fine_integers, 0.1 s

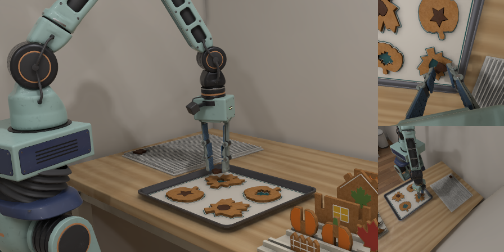R 398 -247 894, 0 0 -100, -17 99 0, 34. Base. Camera -763 -1098 1335, 76 61 -23, 62 -79 -7
39781,-24663,89356,2623,-31281,-7,3370,0,0,0

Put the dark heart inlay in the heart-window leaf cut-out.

39339,-26543,88435,1953,-31378,15,3341,-17,0,0
